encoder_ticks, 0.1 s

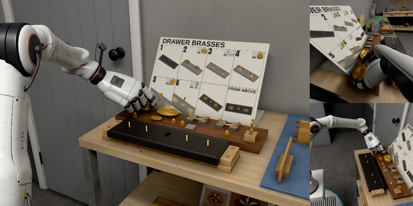R joints -28 21 91 -77 81 129, 727 126 48, 60 0 -80, -1 -100 0, 46, tips 21 19 176, 22 112 178, 9 61 94, -14 58 84, -31 58 76. Torso joints 308. Base. Camera -158 -458 471, 80 47 -37, 50 -87 -3
1734,2291,3078,1168,2969,3516,46,21,19,176,22,112,178,9,61,94,-14,58,84,-31,58,76,308,0,0,2048

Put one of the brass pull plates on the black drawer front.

1733,2278,3069,1169,2986,3492,31,23,46,172,24,86,174,9,62,90,-14,58,81,-31,59,73,308,0,0,2048
